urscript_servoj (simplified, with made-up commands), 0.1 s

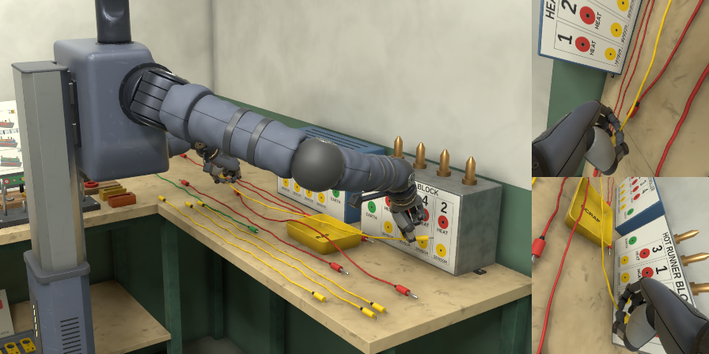R joints 63 58 -82 84 85 -34 -46, 618 -323 928, 32 -22 -92, 49 87 -3, 0, tips 18 39 107, 21 53 109, 6 44 69, -10 41 62, -22 40 56. L joints -2 33 -1 106 8 -62 -10, 506 430 880, 10 51 -86, -98 22 1, 0, tips 19 -41 103, 19 -55 107, 6 -43 68, -10 -40 60, -21 -40 54. Torso joints 791. Base. Camera -403 -1475 1542, 46 84 -29, 87 -49 0
right: servoj([1.1030, 1.0091, -1.4282, 1.4581, 1.4750, -0.5873, -0.8103])
right: rq_move(255)
right: set_thumb([0.018, 0.039, 0.107])
right: set_index([0.021, 0.053, 0.109])
right: set_middle([0.006, 0.044, 0.069])
right: set_ring([-0.010, 0.041, 0.062])
right: set_little([-0.022, 0.040, 0.056])
left: servoj([-0.0316, 0.5728, -0.0098, 1.8445, 0.1441, -1.0775, -0.1814])
left: rq_move(255)
left: set_thumb([0.019, -0.041, 0.103])
left: set_index([0.019, -0.055, 0.107])
left: set_middle([0.006, -0.043, 0.068])
left: set_ring([-0.010, -0.040, 0.060])
left: set_little([-0.021, -0.040, 0.054])
set_torso([0.791])
set_base([0.000, 0.000, 0.0000])

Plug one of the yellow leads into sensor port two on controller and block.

right: servoj([1.0724, 1.0011, -1.3854, 1.3908, 1.6712, -0.6358, -1.0923])
right: set_thumb([0.018, 0.048, 0.102])
right: set_index([0.020, 0.043, 0.103])
right: set_middle([0.006, 0.044, 0.068])
right: set_ring([-0.011, 0.041, 0.062])
right: set_little([-0.021, 0.040, 0.055])
left: servoj([0.0088, 0.6554, -0.0874, 1.8775, 0.3558, -1.0398, -0.3330])
left: set_thumb([0.022, -0.066, 0.085])
left: set_index([0.026, -0.027, 0.084])
left: set_middle([0.006, -0.043, 0.065])
left: set_ring([-0.010, -0.041, 0.057])
left: set_little([-0.021, -0.041, 0.052])
set_base([0.000, 0.000, 0.0003])
